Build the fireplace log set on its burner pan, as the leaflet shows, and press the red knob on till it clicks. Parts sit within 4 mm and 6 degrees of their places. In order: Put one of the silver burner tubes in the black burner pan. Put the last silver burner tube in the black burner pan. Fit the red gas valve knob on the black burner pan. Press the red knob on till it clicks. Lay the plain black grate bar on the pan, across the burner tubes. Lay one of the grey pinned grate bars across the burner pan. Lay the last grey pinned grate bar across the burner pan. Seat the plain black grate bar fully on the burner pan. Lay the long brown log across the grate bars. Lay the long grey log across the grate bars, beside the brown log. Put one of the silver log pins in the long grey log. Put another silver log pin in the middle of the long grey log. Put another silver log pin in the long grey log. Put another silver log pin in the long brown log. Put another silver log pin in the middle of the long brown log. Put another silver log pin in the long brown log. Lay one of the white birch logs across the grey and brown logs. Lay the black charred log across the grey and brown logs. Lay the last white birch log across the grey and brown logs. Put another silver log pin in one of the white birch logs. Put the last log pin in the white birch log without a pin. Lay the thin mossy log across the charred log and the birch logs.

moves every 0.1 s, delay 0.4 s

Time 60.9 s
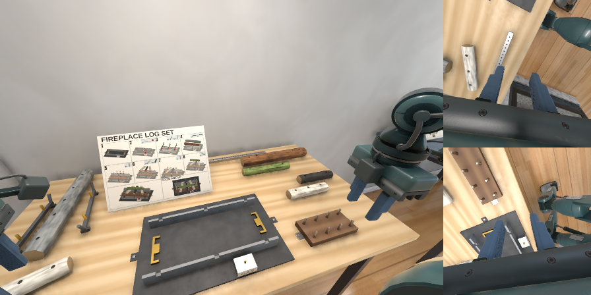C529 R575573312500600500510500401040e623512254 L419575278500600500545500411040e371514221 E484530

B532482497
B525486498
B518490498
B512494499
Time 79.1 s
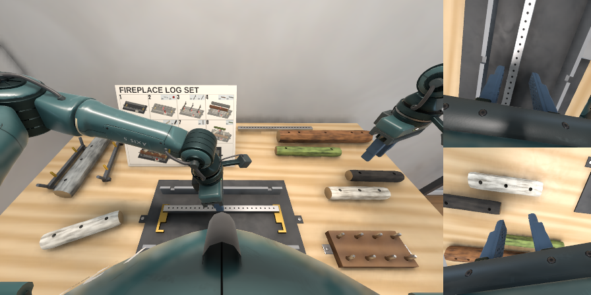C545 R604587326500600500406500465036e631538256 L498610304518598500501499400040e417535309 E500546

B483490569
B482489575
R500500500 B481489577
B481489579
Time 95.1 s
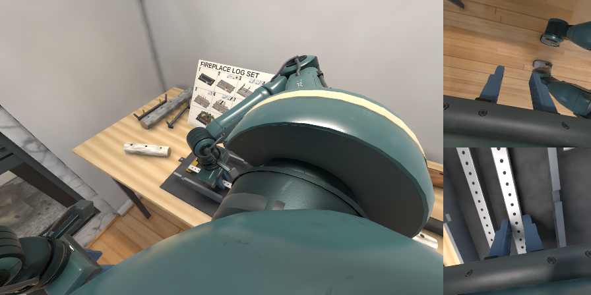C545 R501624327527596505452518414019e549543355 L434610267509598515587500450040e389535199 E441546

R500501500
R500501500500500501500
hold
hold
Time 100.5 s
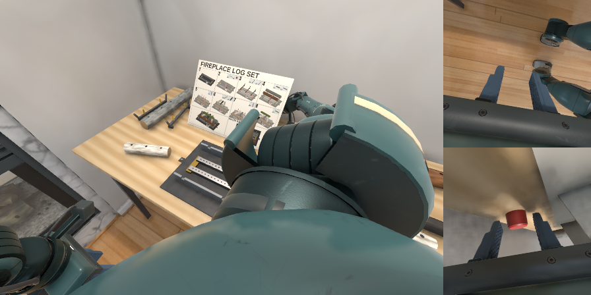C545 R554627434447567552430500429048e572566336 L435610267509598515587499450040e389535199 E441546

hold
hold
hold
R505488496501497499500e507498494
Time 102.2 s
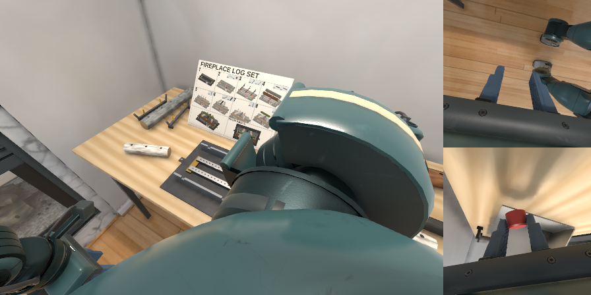C545 R579618396438575521507533406029e589560317 L434610267509598515587499450040e389535199 E441546

R479491437497469490500e507447483 Le500502498
R474492437493472494500e500440496
R468492439489476499500e495446505
R463494442486480504500e494463508
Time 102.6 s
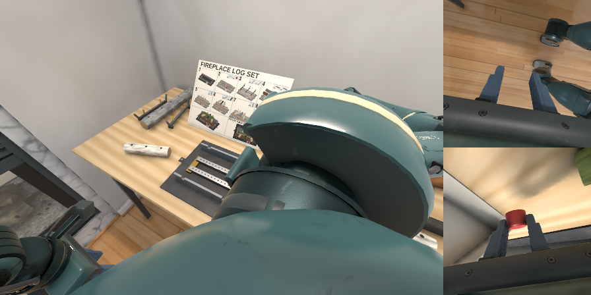C545 R574614369453588502554530421029e599549298 L434610267509598515587499450040e389535199 E441546

R458494447484486507500
R452495450481490509500
R450496453481493508500
R449498455483493506500
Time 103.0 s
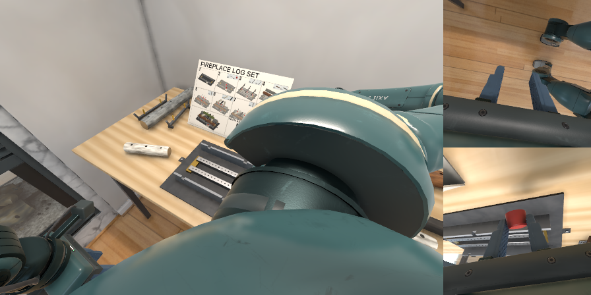C545 R562610343464590475582518446029e600526294 L435610267509598515587499450040e389535199 E441546

R451500456486492503500
R452501456489491500500e491510533
R454502456492490497500e485511540
R457503458494488494500e479512549
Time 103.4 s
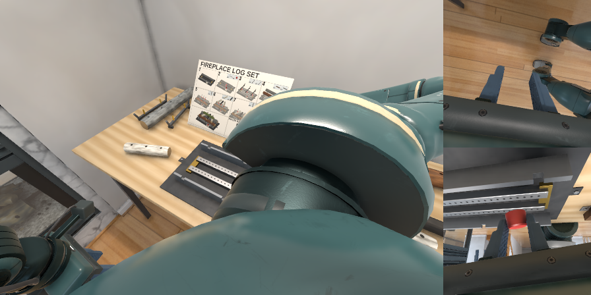C545 R542609322461576449588514454029e598522300 L434610267509598515587499450040e389535199 E441546

R465504465496489494500
R474503475498492495500
R486502486499496497500
R495500495
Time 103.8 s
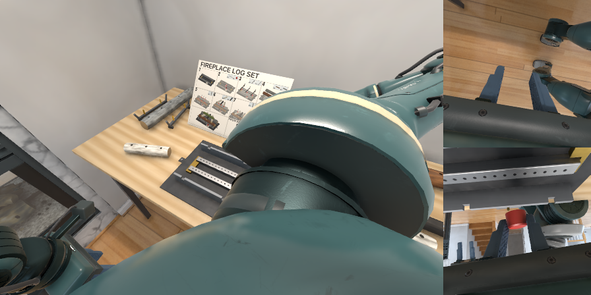C545 R522610303471568433594507466029e593525314 L434610267509598515587500450040e389535199 E441546

hold
hold
R500509501
R501518502
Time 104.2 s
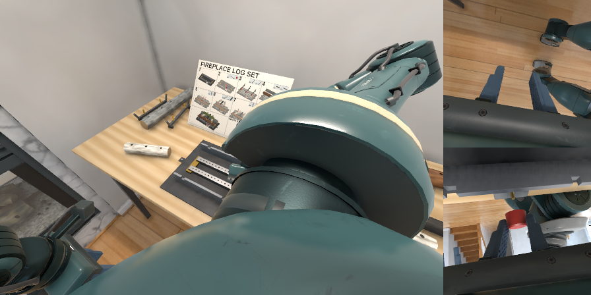C545 R513611294482567428597500476029e584530331 L435610267509598515587499450040e389535199 E441546

R501518502
R501515501
R500512500
R500510501
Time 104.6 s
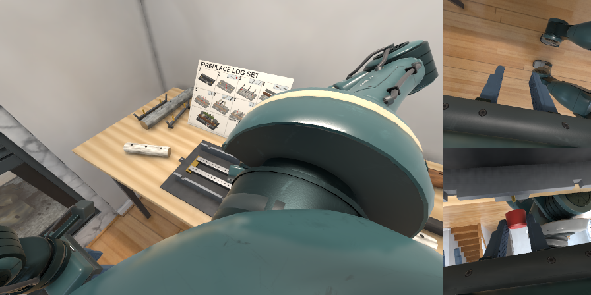C545 R513613294482567428597500475029e583530332 L434610267509598515587500450040e389535199 E441546

R500509501
R500510501
R500513501
R500514501502500499500
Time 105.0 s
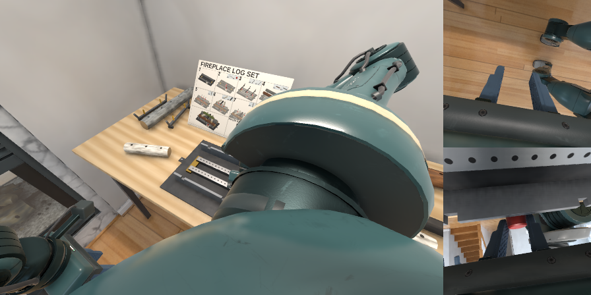C545 R513619294482567428597500475029e579532336 L434610267509598515587500450040e389535199 E441546

R500513501
hold
hold
hold
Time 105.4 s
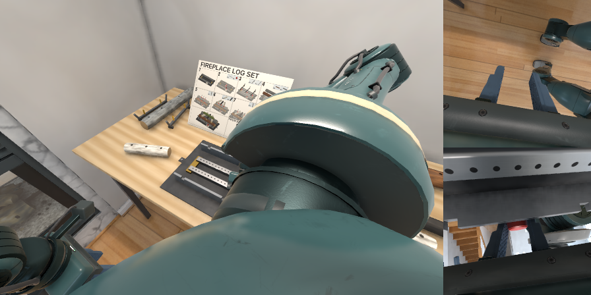C545 R513621295482565426597500476030e578533338 L434610267509598515587500450040e389536199 E441546

R500506501
R500502501
R500501501
hold
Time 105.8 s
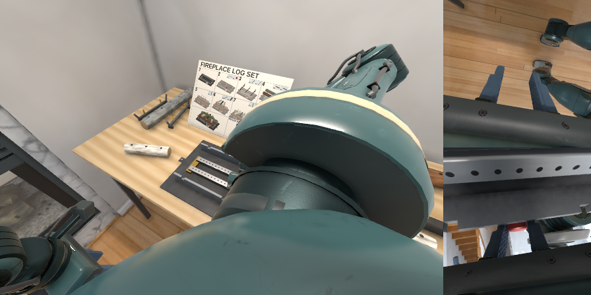C545 R513621295482565426597500477029e577534338 L434610267509598515587500450040e389536199 E441546

hold
hold
R500496501
R500490501e509498491
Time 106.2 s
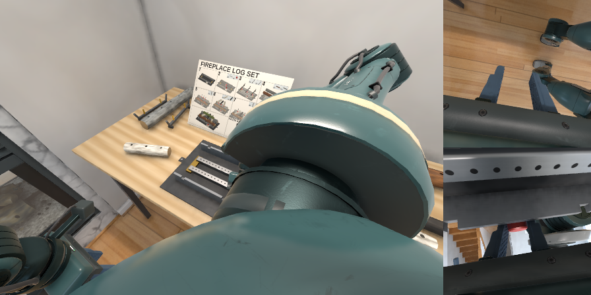C545 R513621294482566427597500476029e578533338 L434610267509598515587499450040e389535199 E441546

R499482501
R500478501
R500481499
R500485499
R500492499
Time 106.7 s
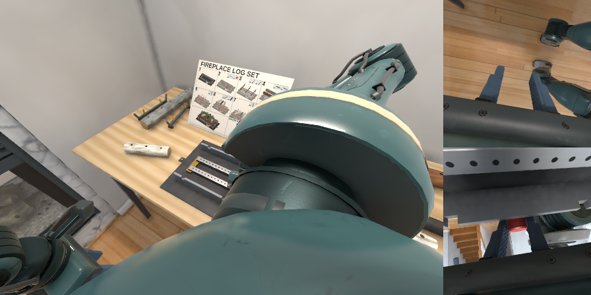C545 R513618294483567428597499476029e579533336 L434610267509598515587499450040e389535199 E441546

R500497500
hold
hold
R500511499504500499500
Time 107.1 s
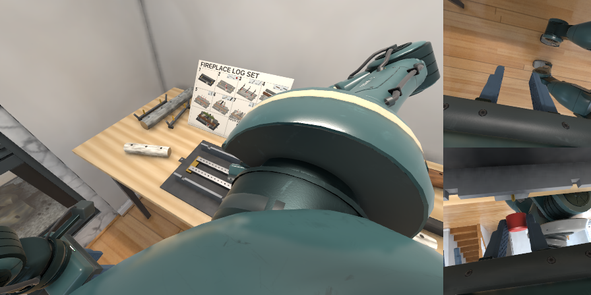C545 R513611295482567428597500476029e584530331 L434610267509598515587499450040e389535199 E441546

R500522499508500498500
R500523499507500498500
R500519499505500499500
R501516500503500499500
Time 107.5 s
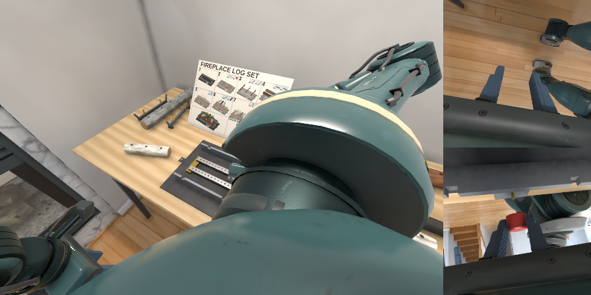C545 R513611295482568429597500476029e584530331 L434610267509598515587499450040e389535199 E441546

R500513500
R500514500
R500517500
R500519500
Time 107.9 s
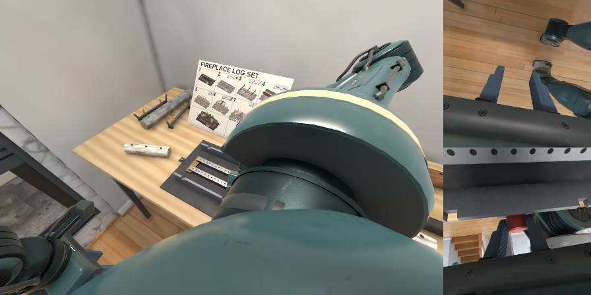C545 R513620294484574435597500476029e580531335 L434610267509598515587500450040e389535199 E441546

R500500500500500500500
hold
hold
L500500500
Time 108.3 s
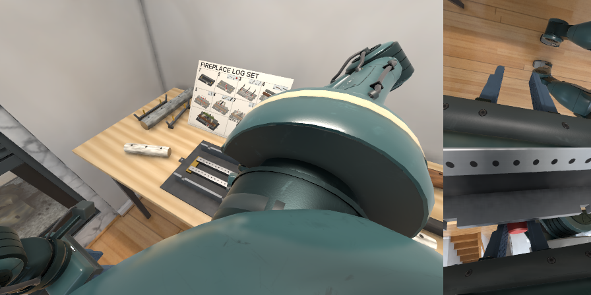C545 R513622294484573434597500476029e578532337 L435611267509598515587500450040e389536199 E441546

hold
hold
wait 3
R500494500
R500487500
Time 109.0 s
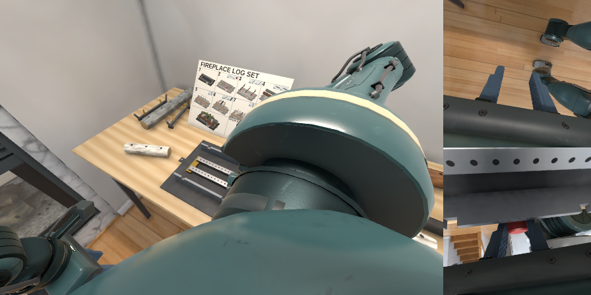C545 R513621294484573433597500476029e578532337 L434611267509598515587500450040e389536199 E441546

R500482500502500499500
R500481500503501499500
R500488500
hold
R500500500
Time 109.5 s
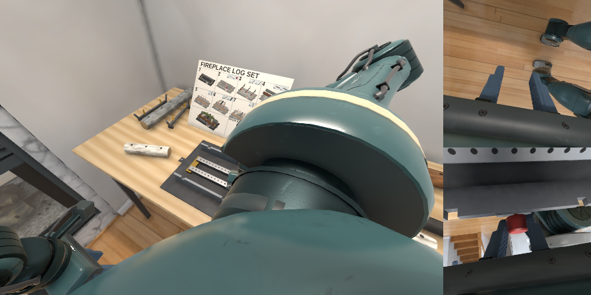C545 R513618294484573434597500476029e580531335 L435611267509598515587499450040e389536199 E441546

hold
R500502499
R500510499503500499500
R500518500505499498500
R500518500504499498500
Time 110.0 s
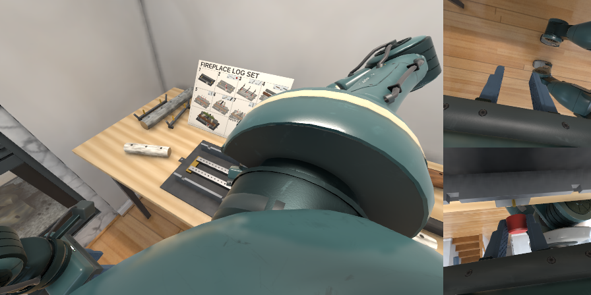C545 R513614294484575436597500475029e583529332 L435611267509598515587499450040e389536199 E441546

R500515500
R500512500501500500500
R500511500
R500514500
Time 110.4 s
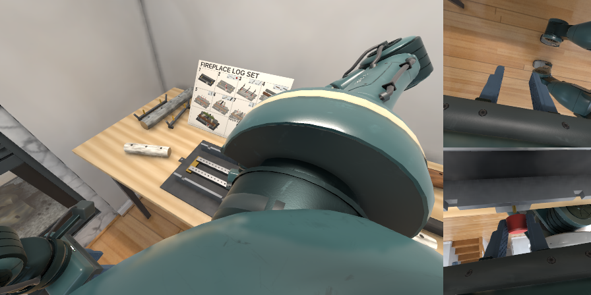C545 R513618294485577438597499476029e580530334 L435611267509598515587500450040e389536199 E441546

R500517500
R500518500
R500521500
R500500501500500500500
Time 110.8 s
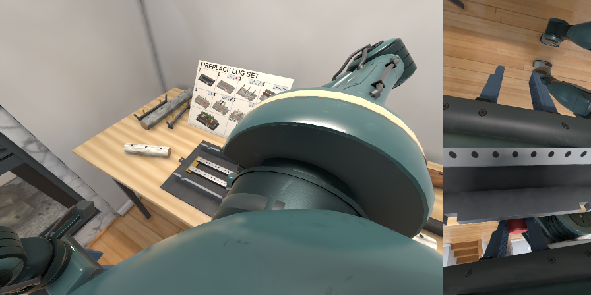C545 R513621294486578439597499477029e578531337 L434611267509598515587500450040e389536199 E441546

hold
hold
hold
hold
